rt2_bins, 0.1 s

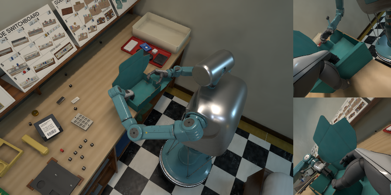R 486 -108 884, 3 100 -7, 99 -2 11, 53, tips 16 11 124, 21 79 126, 3 80 125. L 553 108 824, 1 0 -100, 18 98 1, 44, tips 15 -18 124, 21 -77 125, 4 -79 125. Base. Camera 121 792 2017, 23 -53 -81, -86 -50 8

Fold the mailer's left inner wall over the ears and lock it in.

0 128 128 128 128 128 128 96 128 128 128 128 128 128 128 128 128 128 129 128 121 129 128 163 128 128 128 128 129 128 128 128 128 128 128 128
